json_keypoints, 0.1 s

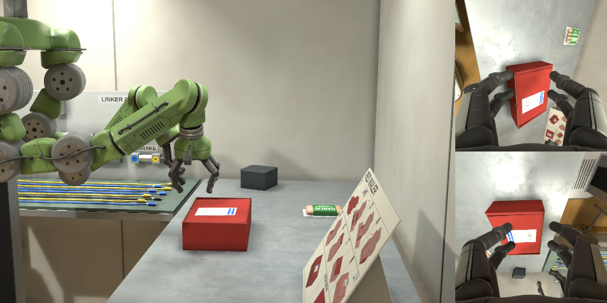R 518 -57 190, -1 35 -94, -100 0 0, 60, tips 18 -38 147, 18 38 147, -18 37 146, -18 -37 147. L 457 247 189, 58 0 -81, 81 1 58, 60, tips 19 38 147, 18 -38 146, -18 -38 147, -18 38 146. Base. Camera 736 -1482 531, -9 98 -17, 100 9 -1
{"right": {"points": [519.2, -98.4, 303.0, 558.5, -56.6, 190.3, 478.5, -56.9, 190.7], "thumb": [18.3, -38.2, 146.5], "index": [18.4, 37.8, 146.7], "middle": [-18.4, 37.4, 146.4], "ring": [-18.4, -37.4, 146.7]}, "left": {"points": [386.9, 247.2, 286.3, 489.4, 247.5, 212.2, 424.8, 247.0, 165.6], "thumb": [18.5, 37.7, 146.6], "index": [18.4, -37.9, 146.4], "middle": [-18.4, -37.7, 146.7], "ring": [-18.4, 37.7, 146.4]}, "base": [0.0, 0.0, 0.000]}

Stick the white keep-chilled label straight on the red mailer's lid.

{"right": {"points": [518.8, -101.9, 304.3, 557.7, -60.7, 191.2, 477.4, -61.2, 191.9], "thumb": [18.3, -38.4, 146.5], "index": [18.4, 37.5, 146.5], "middle": [-18.4, 37.2, 146.3], "ring": [-18.4, -37.4, 145.9]}, "left": {"points": [386.8, 247.0, 286.2, 489.3, 247.3, 212.1, 424.4, 246.8, 165.5], "thumb": [18.5, 38.0, 146.7], "index": [18.4, -38.3, 146.4], "middle": [-18.4, -38.1, 146.7], "ring": [-18.4, 38.1, 146.4]}, "base": [0.1, 0.1, 0.000]}
